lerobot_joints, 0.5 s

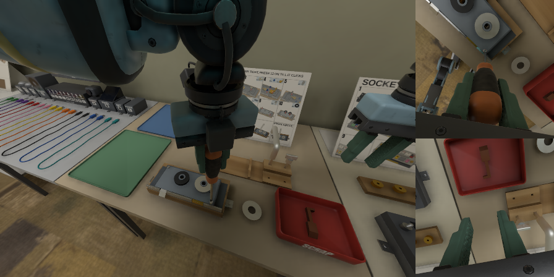R joints 138 67 -74 121 -68 112 -101, 393 -322 209, 0 0 -100, 34 94 0, 32. L joints 158 11 -97 101 -55 84 97, 391 -22 214, 0 -1 -100, 18 -98 1, 29. Torso joints 330. Base. Camera 223 -4 419, 76 -4 -65, -5 -100 0
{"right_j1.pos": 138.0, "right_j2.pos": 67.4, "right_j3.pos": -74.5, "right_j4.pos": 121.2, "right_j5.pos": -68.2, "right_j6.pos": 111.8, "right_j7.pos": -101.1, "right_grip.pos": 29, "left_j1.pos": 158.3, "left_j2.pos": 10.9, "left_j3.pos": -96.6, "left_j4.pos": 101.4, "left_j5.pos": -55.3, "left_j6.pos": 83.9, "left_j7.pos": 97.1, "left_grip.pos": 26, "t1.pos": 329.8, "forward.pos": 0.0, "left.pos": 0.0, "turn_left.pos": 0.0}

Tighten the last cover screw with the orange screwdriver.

{"right_j1.pos": 138.0, "right_j2.pos": 67.5, "right_j3.pos": -74.4, "right_j4.pos": 121.3, "right_j5.pos": -68.2, "right_j6.pos": 111.8, "right_j7.pos": -101.1, "right_grip.pos": 29, "left_j1.pos": 169.1, "left_j2.pos": 8.2, "left_j3.pos": -108.2, "left_j4.pos": 101.2, "left_j5.pos": -45.3, "left_j6.pos": 75.0, "left_j7.pos": 153.8, "left_grip.pos": 0, "t1.pos": 329.7, "forward.pos": 0.0, "left.pos": 0.0, "turn_left.pos": 0.0}
